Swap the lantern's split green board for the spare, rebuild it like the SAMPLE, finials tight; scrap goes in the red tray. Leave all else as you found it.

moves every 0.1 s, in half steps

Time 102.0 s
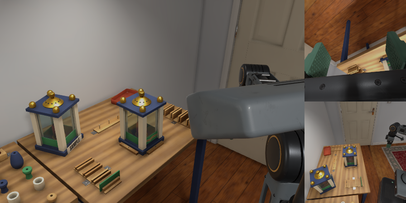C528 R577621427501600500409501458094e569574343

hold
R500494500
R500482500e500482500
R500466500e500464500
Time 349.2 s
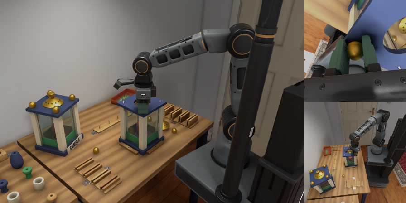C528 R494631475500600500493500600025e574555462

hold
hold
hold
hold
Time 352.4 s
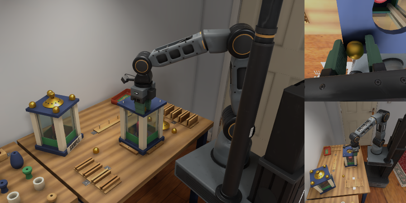C528 R494631475499600500544500590034e574555462

hold
hold
hold
hold
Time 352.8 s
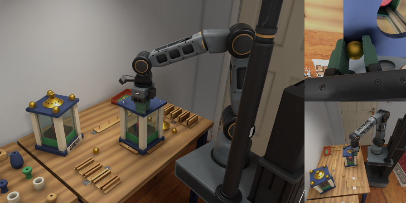C528 R494631475500600500539500592026e573555462

hold
hold
R500500500500526500500
R500500500500574500500
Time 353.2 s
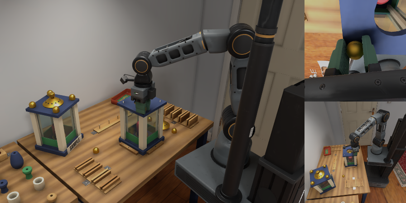C528 R494631475500600500552500585025e574555462

R500500500500608500500
R500500500498620499500
R500500500498622499500
R500500500498622499500
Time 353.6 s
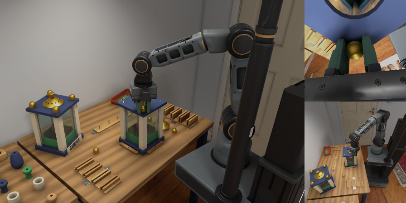C528 R494631475500600500599500514025e574555462

R500500500500622500500
R502500501500620500500
R502500501498620499500
R502500501498622499500
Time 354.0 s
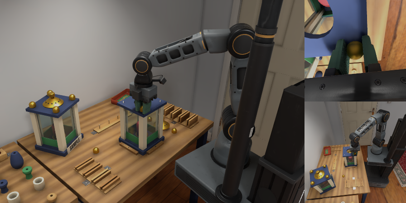C528 R494631475499600500573501432025e574555462

R500500500498622499500
R500500500498620499500
R500500500498620499500
R500500500497622498500
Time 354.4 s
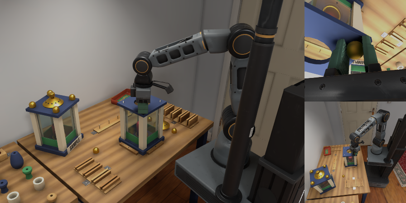C528 R494631475499600501493501400025e574555462

R500500500497622498500
R500500500498622499500
R500500500498620499500
R500500500498620499500
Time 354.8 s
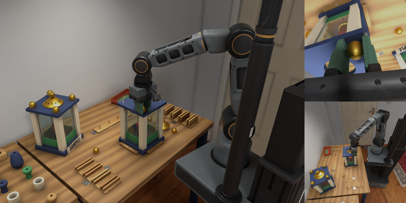C528 R494631475500600500418500443025e573555462

R500500500500622500500
R500500500500622500500
R500500500500622500500
R500500500500622500500
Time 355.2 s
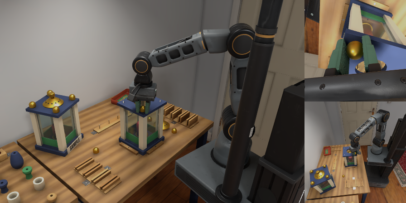C528 R494631475500600500404500529025e573555462

R500500500498620499500
R500500500498620499500
R500500500498622499500
R500500500498622499500
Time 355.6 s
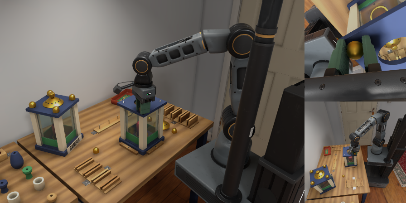C528 R494631475500600500462500593025e574555462

R500500500498594499500
R500500500498546499500
hold
R500500500498502499500
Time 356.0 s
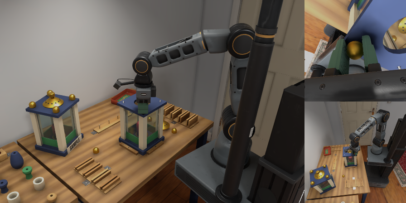C528 R494631475500600500493500600025e574555462

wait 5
R500502500
hold
hold
R502502501500500500510
R502502501500500500508
hold
hold
hold
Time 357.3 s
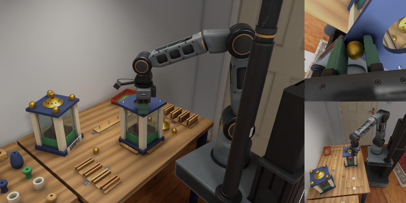C528 R494631475500600500493500600033e574555462

hold
R500500500500474500500
R500500500500426500500
R500500500500392500500
